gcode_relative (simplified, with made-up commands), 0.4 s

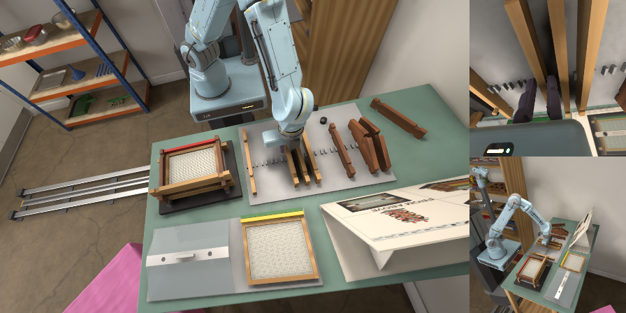R 469 238 46, 1 0 -100, -1 100 0, 18. Base. Camera 821 139 650, -51 -11 -86, 11 98 -19

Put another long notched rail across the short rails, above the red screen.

G91 G1 X-0.8 Y-1.5 Z-3.9 A-0.1 B0.0 C-0.5 S0.3
